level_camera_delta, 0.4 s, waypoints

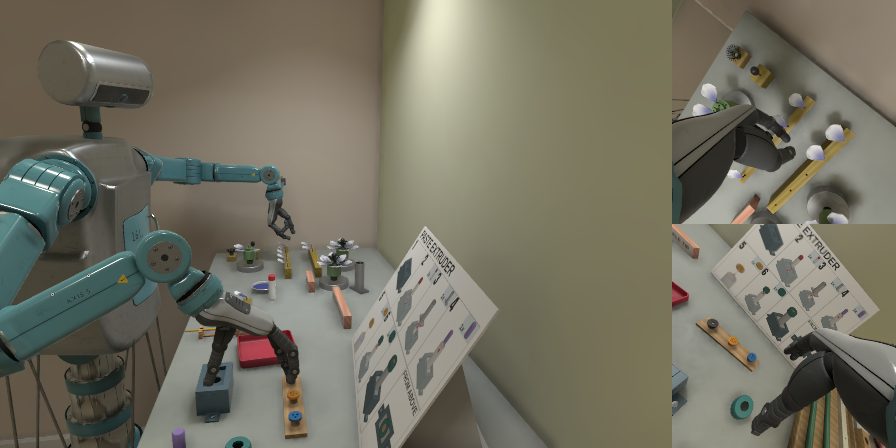R -125 364 574, 0 100 0, 99 0 17, 96, tips 15 -12 123, 21 106 124, 4 106 125. L -155 379 1516, 74 67 1, 67 -74 5, 0, tips 20 -48 121, 21 -76 126, 5 -35 77. Base. Camera 1356, 0 22 97, 100 -1 0

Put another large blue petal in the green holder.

R500500500500500500500 L534540510502492498500t501501501i500501500m500500500 B500500500
